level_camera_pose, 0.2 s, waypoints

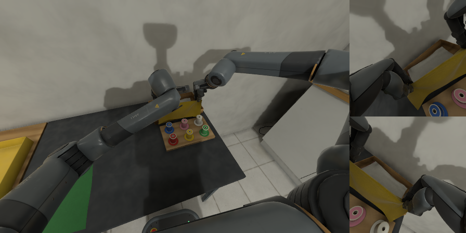R 119 431 514, 0 100 0, -30 0 95, 0, tips 16 38 123, 24 49 125, 6 49 124, -14 43 56. L -58 426 457, -1 100 0, 30 0 -95, 0, tips 17 -37 123, 24 -51 125, 6 -46 124, -14 -43 57. Base. Head -12 48. Camera 555, 0 74 67, 100 0 0
R530608378500600500470500595000t500500500i500500500m500500500r500500500 L485607364499600500530500405000t500500500i500500500m500500500r500500500 B500500500 E500500

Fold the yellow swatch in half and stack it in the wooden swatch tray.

R530611379500600500470500595000t505531485i498482492m500485491 L485610365t504470486i498520491m500513491r500501501
